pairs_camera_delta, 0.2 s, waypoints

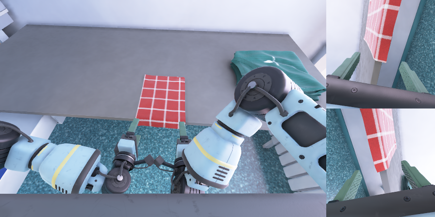R 69 96 559, 2 -62 78, 0 -78 -62, 84. L -103 85 568, 14 -61 78, -4 78 62, 83. Base. Head 0 54. Camera 1265, 0 -58 -81

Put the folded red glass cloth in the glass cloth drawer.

R: position x=+1 y=-13 z=+15 rotation rx=-0.2 ry=-0.3 rz=-0.3 | L: position x=+2 y=-15 z=+16 rotation rx=+0.0 ry=+0.3 rz=+0.2
